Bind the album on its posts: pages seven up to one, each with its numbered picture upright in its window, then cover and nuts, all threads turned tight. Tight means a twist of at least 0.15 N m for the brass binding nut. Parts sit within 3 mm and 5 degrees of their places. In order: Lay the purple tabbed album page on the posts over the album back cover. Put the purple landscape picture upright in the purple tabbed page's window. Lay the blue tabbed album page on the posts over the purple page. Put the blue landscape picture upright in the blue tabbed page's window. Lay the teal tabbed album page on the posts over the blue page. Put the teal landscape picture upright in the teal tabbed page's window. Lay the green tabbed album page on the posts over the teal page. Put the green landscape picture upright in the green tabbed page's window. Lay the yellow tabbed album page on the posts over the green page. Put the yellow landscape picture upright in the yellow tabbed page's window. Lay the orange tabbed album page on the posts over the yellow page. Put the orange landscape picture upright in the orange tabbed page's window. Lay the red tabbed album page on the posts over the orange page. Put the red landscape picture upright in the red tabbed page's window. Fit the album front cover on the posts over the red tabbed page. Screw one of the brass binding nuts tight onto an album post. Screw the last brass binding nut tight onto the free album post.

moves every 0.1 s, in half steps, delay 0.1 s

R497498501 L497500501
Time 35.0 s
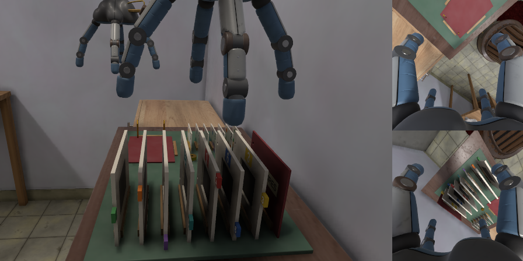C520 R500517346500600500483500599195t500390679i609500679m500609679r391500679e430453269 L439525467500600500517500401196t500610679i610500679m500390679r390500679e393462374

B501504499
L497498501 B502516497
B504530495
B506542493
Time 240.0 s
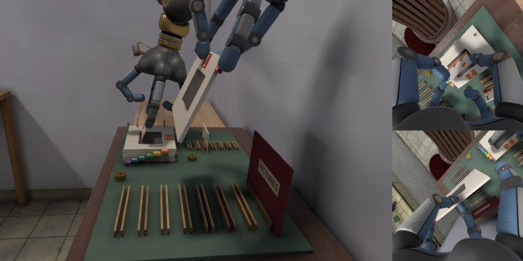C520 R501507368458591495590543511000t500490678i616500677m500509678r384500676e456429298 L467554433474597497487499599085t500552679i534500632m499448680r466500632e430439511

hold
hold
hold
hold
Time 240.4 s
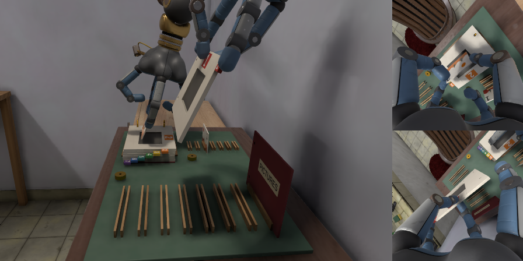C520 R501507368458591495590543511000t500490678i616500677m500509678r384500676e456430298 L467554433474597497487500599085t500552679i534500632m499448680r466500632e430439511

L498504502496500502500
L498510504491500505500
L498514504491500505500
L498514504493500505500
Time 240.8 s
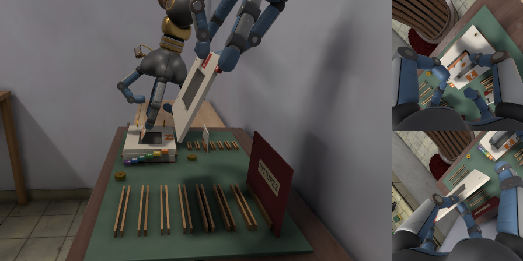C520 R501507368458591495590543511000t500490678i616500677m500509678r384500676e456430298 L467556434472596493487504599085t500552679i534500632m499448680r466500632e429442513

L498510504
R496498500 L498506504500500500500
L498502500503500494500
L500502498505500490500
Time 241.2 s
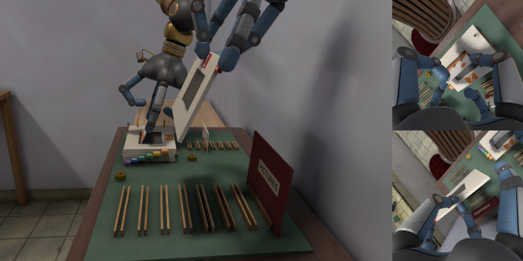C520 R501507368458590495590543511000t500490678i616500677m500509678r384500676e456430298 L467558434471595492487505599085t500552679i534500632m499448680r466500632e429444514

L506508499509500489500
L508512497509500487500
L506516497506500484500e510488483
L504518498504500482500e505494492
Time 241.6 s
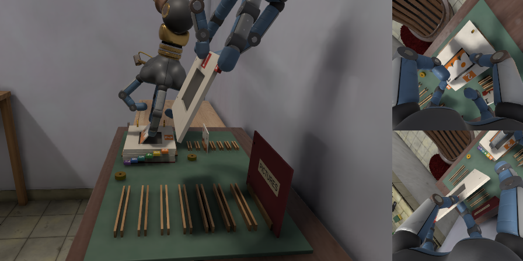C520 R501507368458590495590543511000t500490678i616500677m500509678r384500676e456430298 L469561434481598498487500599085t500552679i534500632m499448680r466500632e431441511

L504518500502500480500e502498496
L500518500502500482500
L498512500501500486500
L498506500501500492500
